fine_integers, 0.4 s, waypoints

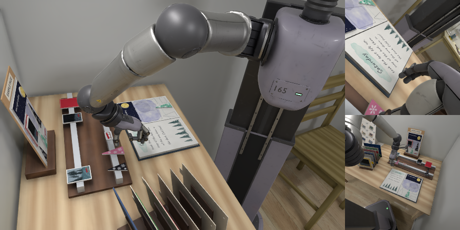R 246 -381 71, -1 -1 -100, -65 76 0, 63, tips 13 1 105, 20 77 106, 6 77 105, -8 34 55. Base. Camera 764 -127 623, -77 -20 -61, -33 94 11
24573,-38136,7115,10769,-29407,30,6319,1279,118,10471,1979,7694,10557,551,7700,10531,-840,3419,5502,0,0,0

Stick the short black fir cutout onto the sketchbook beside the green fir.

32656,-37817,7123,10669,-29530,-23,6319,1287,128,10473,1975,7752,10535,545,7754,10527,-839,3419,5512,10,-31,8
